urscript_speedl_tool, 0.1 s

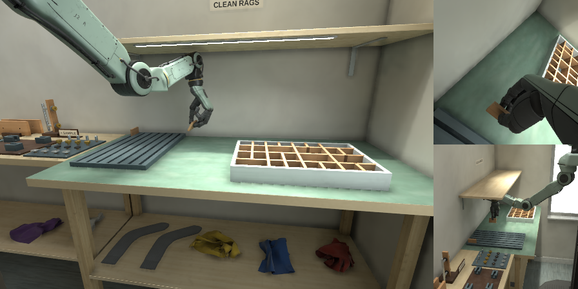R -104 190 1011, -48 87 6, 86 49 -13, 4, tips 20 42 148, 30 65 150, 9 65 150, -13 46 71. Base. Camera 295, 0 28 96, 100 2 0

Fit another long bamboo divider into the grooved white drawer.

speedl(in_tool([-0.052, 0.235, -0.119, -0.30, -0.04, 0.03]), a=5)
rq_move(255)
set_thumb([0.000, 0.000, 0.000])
set_index([0.000, 0.000, 0.000])
set_middle([0.000, 0.000, 0.000])
set_ring([0.000, 0.000, 0.000])
set_base([0.000, 0.000, 0.00])
